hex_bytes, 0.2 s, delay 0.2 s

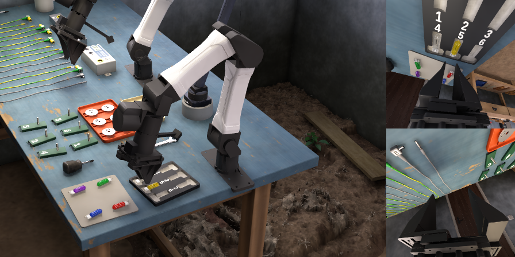R -374 970 1905, -45 81 -39, 43 -19 -88, 75. L -95 1039 1358, -26 95 -18, 66 4 -75, 22. Camera 1087, 2 54 84, 100 -3 0

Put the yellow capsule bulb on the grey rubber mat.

8008008008008008000008008008007FD7FE817B3D
